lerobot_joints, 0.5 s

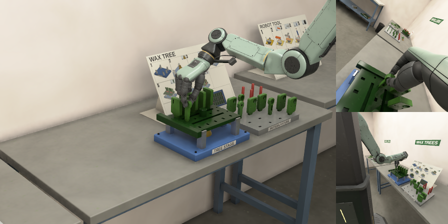R joints 61 23 75 45 -89 -78, 483 -396 154, 14 5 -99, 93 34 15, 0, tips 20 48 148, 22 68 149, 8 54 76, -14 52 68. Torso joints 824. Base. Camera 1071 1332 863, -26 -89 -38, -96 28 2
{"j1.pos": 60.6, "j2.pos": 22.9, "j3.pos": 74.7, "j4.pos": 44.8, "j5.pos": -88.7, "j6.pos": -78.3, "grip.pos": 0, "thumb_x.pos": 19.5, "thumb_y.pos": 47.6, "thumb_z.pos": 147.7, "index_x.pos": 21.7, "index_y.pos": 68.1, "index_z.pos": 149.3, "middle_x.pos": 8.2, "middle_y.pos": 53.9, "middle_z.pos": 75.6, "ring_x.pos": -13.6, "ring_y.pos": 51.7, "ring_z.pos": 67.9, "t1.pos": 823.8, "forward.pos": 0.0, "left.pos": 0.0, "turn_left.pos": 0.0}

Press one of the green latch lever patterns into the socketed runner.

{"j1.pos": 60.6, "j2.pos": 22.8, "j3.pos": 74.2, "j4.pos": 44.7, "j5.pos": -88.1, "j6.pos": -78.9, "grip.pos": 0, "thumb_x.pos": 20.8, "thumb_y.pos": 54.6, "thumb_z.pos": 145.4, "index_x.pos": 22.9, "index_y.pos": 59.5, "index_z.pos": 146.3, "middle_x.pos": 8.2, "middle_y.pos": 53.9, "middle_z.pos": 75.5, "ring_x.pos": -13.5, "ring_y.pos": 51.8, "ring_z.pos": 67.9, "t1.pos": 823.8, "forward.pos": -0.2, "left.pos": 0.0, "turn_left.pos": 0.0}
